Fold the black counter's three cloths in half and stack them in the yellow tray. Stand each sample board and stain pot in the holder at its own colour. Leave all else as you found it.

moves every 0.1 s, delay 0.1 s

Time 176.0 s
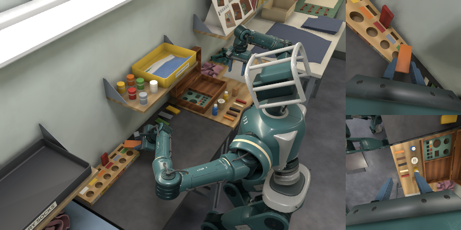C540 R582724596500600500415500552058e645704619 L459768511439571536505458591035e498720417

L497495491511487494500e504498493
L497496491510488493500e504499493
L496496491510488493500e504502492
L495497491510487494500
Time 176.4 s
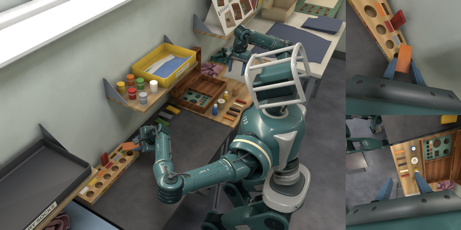C540 R582724596500600500415500552058e645704619 L457766507439571536483444581035e500720413

L495497491511487494500
L496496492511488494500
L496497491511488494500
L495498491510488493500
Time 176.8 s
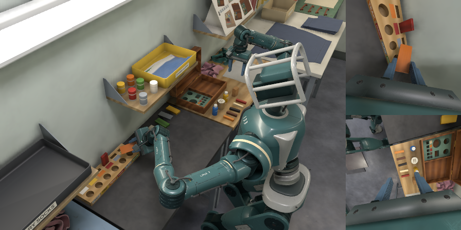C540 R582724596500600500415500552058e645704619 L455764503439571536463435566035e502721409

L495499491510488493500
L495499491511487494500
L495499491511487494500
L494499491510488494500
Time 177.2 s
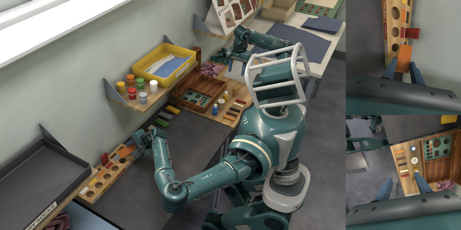C540 R582724596500600500415500552058e645704619 L453763499439571536446430546035e504723406

L494500490510488493500
L493500490511488493500
L492500489511487494500
L492500489510487494500
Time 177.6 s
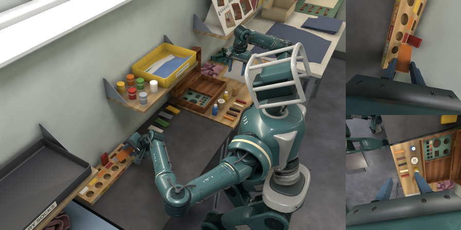C540 R582724596500600500415500552058e645704619 L451763495440571536432430523035e506724403

L492500489510488494500
L492500489511488494500
L491500489511487493500
L491501489510487493500
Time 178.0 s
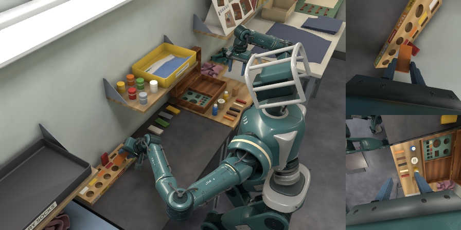C540 R582724596500600500415500552058e645704619 L447763490439571536424435498035e508725400

L491501489510488494500
L490500489511488494500
L490500490511488494500
L490501491510488494500
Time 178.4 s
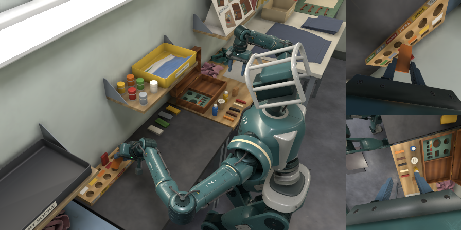C540 R582724596500600500415500552058e645704619 L443764485439571536420445474035e510726398

L490501491510487493500
L490501491511487493500
L490500492511488494500
L490501493510488494500
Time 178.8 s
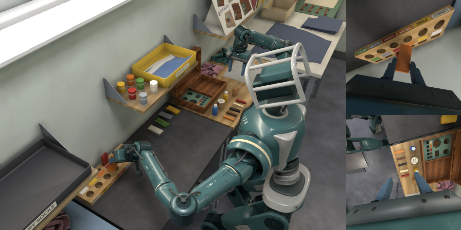C540 R582724596500600500415500552058e645704619 L439764481440571536423460451035e511726397

L490501494510487494500
Re499500500 L491501495511487494500e499497501
L490501496511488494500
L485502500511488494500
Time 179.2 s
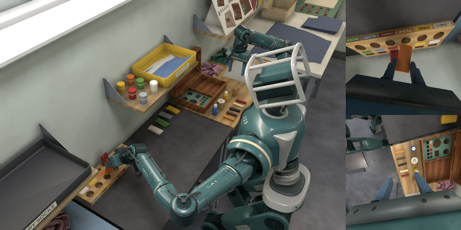C540 R582724596500600500415500552058e644704619 L434764479439571536431476431035e511726397

L479504505511488493500
L474505510510489493500
L471506513509490494500
L475506513506493497500
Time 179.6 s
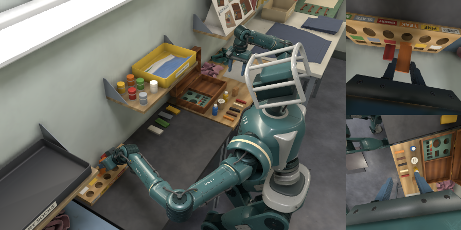C540 R582724596500600500415500552058e644704619 L426766480440571537443495418035e507726402

L482504511
L490501506
hold
L500500500
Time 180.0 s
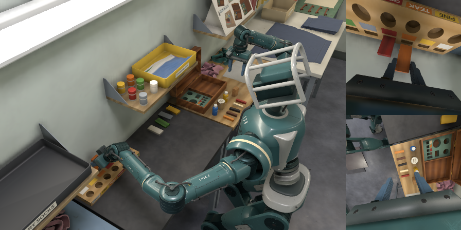C540 R582724596500600500415500552058e644704619 L417768485440571537449501414035e502727409

hold
hold
L501502500
L501504500
L500506499
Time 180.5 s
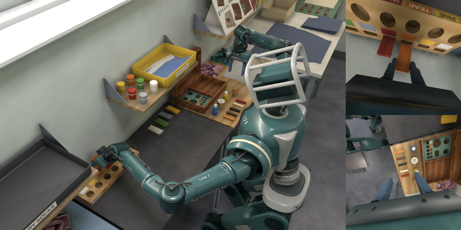C540 R582724596500600500415500552058e644704619 L417768485440571537449501414035e502728409

L500506499
L500506500499501499500
L501505500
L500505500500500500500
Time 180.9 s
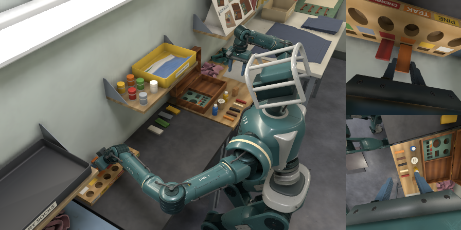C540 R582724596500600500415500552058e644704619 L417771485440571537448501415035e502728409

L500506500
L500506500
L500506500
L500505500
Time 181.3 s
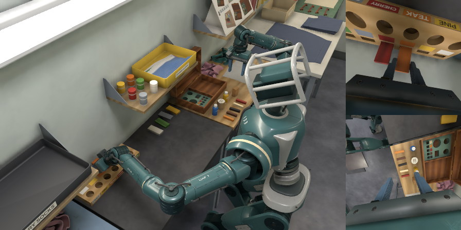C540 R582724596500600500415500552058e644704619 L417773485440571537448501415035e502729409

L500505500
L500505500
L500506500
L500505500
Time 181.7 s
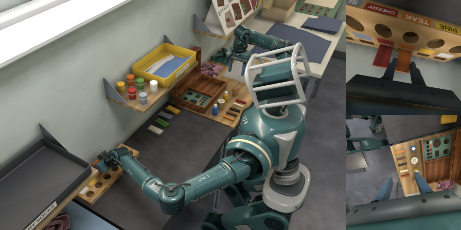C540 R582724596500600500415500552058e644704619 L417776485440571537448501415035e502730409

L500500500
hold
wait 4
L500500500500500500510
L500500500500500500509
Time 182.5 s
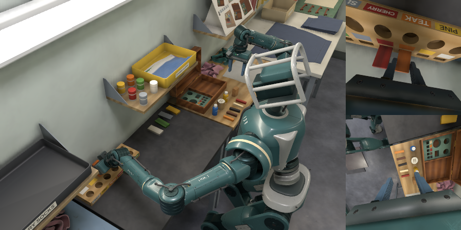C540 R582724596500600500415500552058e644704619 L417776485440571537448501415035e502730409

hold
hold
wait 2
L506492496
L513484492499501500500
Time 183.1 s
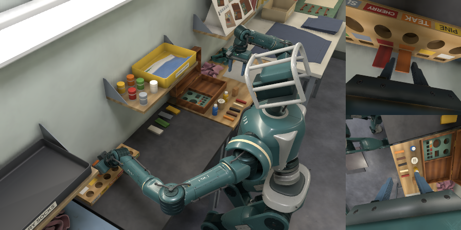C540 R582724596500600500415500552058e644704619 L418776484440571537448501415044e502730409

L519480489496504502500
L522482490493508505500
L523486493491510506500
L521490497490512507500
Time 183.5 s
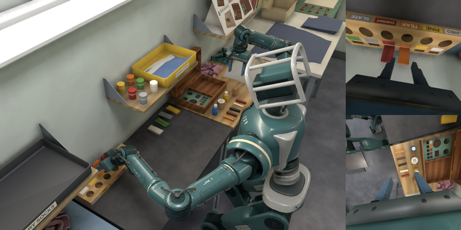C540 R582724596500600500415500552058e644704619 L426768480440571536442492419044e506728402

L518495501489513507500
L515499504489513506500
L514500507489512506500
L513500509489512507500
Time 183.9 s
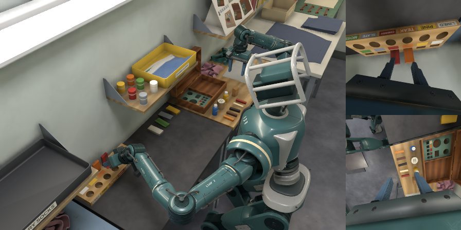C540 R582724596500600500415500552058e644704619 L434766481440571536429473435044e509727399

L514500511489513507500
L515500512489513506500
L516500514490513506500
L515500516490513506500
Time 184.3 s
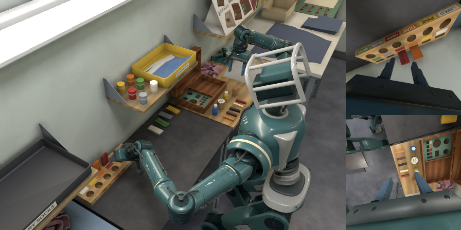C540 R582724596500600500415500552058e644704619 L440766486439571536422456455044e509727399

L515501517489512506500
L516500517489512507500
L517500518489513507500e494496510
L516500518489513506500e493495511
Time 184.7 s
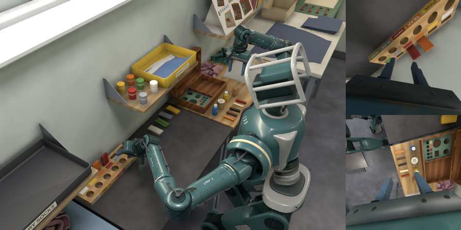C540 R582724596500600500415500552058e644704619 L447766493439571536421443478044e507727402

L515500519490513506500e492497513
L516500520490512506500e492497512
L516500520489512507500
L515500519489513507503
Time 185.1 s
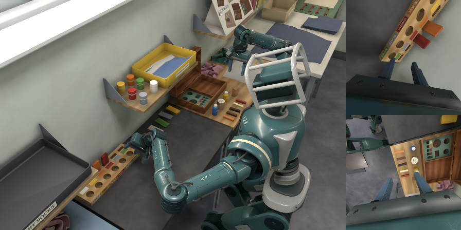C540 R582724596500600500415500552058e644704619 L454766502439571536425434503044e503725407

L515500519489513506500
L515500518490513506500
L515500518490513507500
L514500518489512507500
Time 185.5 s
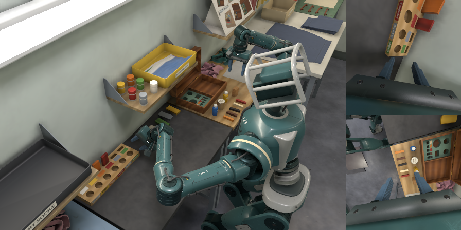C540 R582724596500600500415500552058e644704619 L461766510440571537435430529047e499724414

L514500518489512506500
L514501518489513506500
L515502518490513507500e494492520
L515502519490512507500
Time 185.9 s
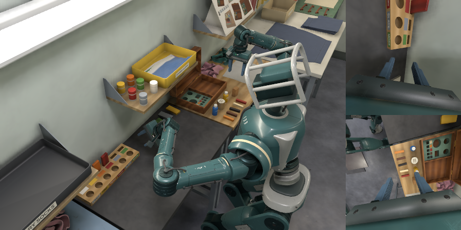C540 R582724596500600500415500552058e644704619 L467766518439571536450431552047e496722422

L516502519489512506500
L516502520489513506500
L516503520490513506500
L515503520490512507500
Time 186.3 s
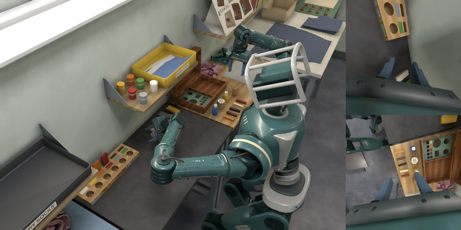C540 R582724596500600500415500552058e644704619 L474767527440571536468437571047e493719432

L515504520489512507500
L515504520489513506500
L515505518489513506500
L514505518490513507500
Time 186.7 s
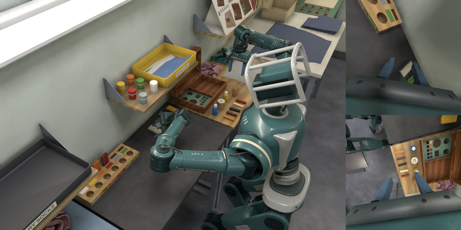C540 R582724596500600500415500552058e644704619 L480769535440571536489448584047e492717443

L513505518490513507500
L512505516489513506500
L511506515489512506500e503492522
L510507514490512507500e504493522
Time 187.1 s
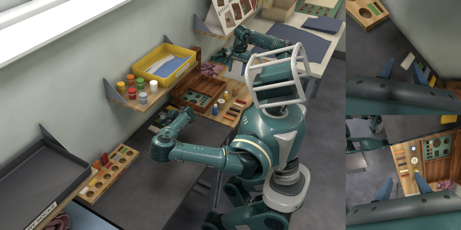C540 R582724596500600500415500552058e644704619 L486771543440571536511462592047e492715453

L509507512490513507500
L507506510489513506500
L505508509489513506500
L503510509490513506500
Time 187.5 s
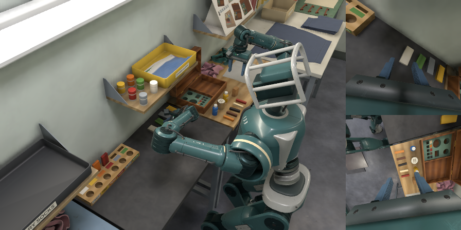C540 R582724596500600500415500552058e644704619 L489774548440571536532480593047e494712462

L499513510491514506500
L495515510491513506500
L495514508493510505500
L497510505495507503500
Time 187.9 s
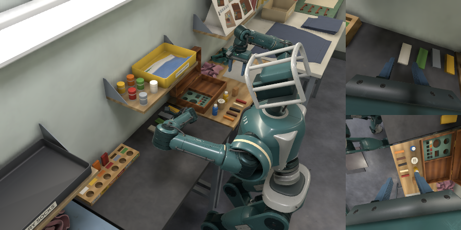C540 R582724596500600500415500552058e644704619 L488780552440571538550496586047e495712466

L498504502497504501500
hold
hold
L500500500501500500500
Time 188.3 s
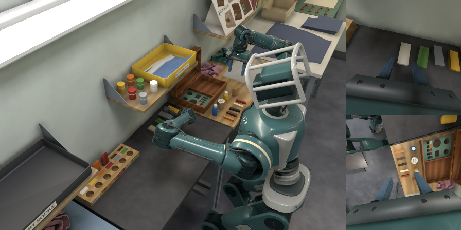C540 R582724596500600500415500552058e644704619 L487782553441571538555500584047e495713468

hold
hold
L498503502
L496506503
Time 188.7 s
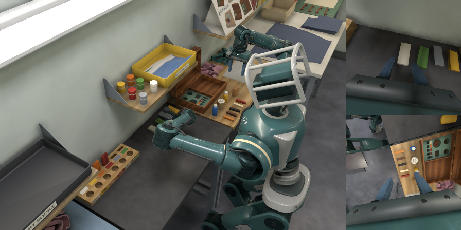C540 R582724596500600500415500552058e644704619 L487782553441571539555500584047e495713467

L494508504
L493510505
L492511506
L492510506
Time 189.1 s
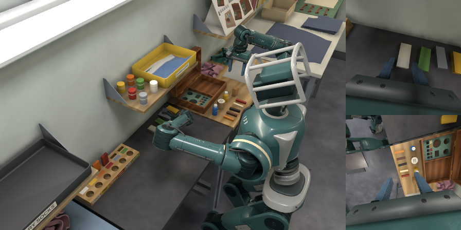C540 R582724596500600500415500552058e644704619 L484786555441571539555500584047e495715469

L493508504
L496506503
L498503502
hold
